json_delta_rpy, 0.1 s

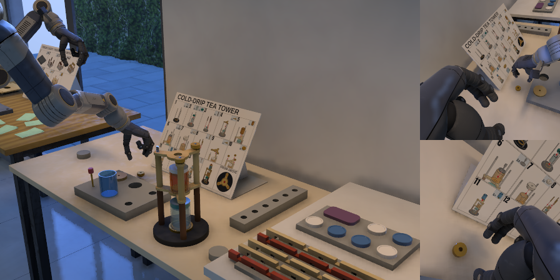R 555 -125 97, 0 0 -100, 100 -5 0, 45, tips 14 17 125, 24 76 125, 6 77 125, -10 40 66, -21 39 59. L 463 158 396, -24 -35 -91, -82 58 0, 32, tips 15 -24 124, 24 -70 125, 6 -70 125, -10 -40 66, -21 -39 60. Base. Camera -240 -1643 772, 56 76 -35, 80 -60 -2

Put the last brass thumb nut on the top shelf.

{"right": {"position": {"x": 1.2, "y": 4.1, "z": -12.0}, "rotation": {"roll": 0.0, "pitch": 0.0, "yaw": 0.4}}}
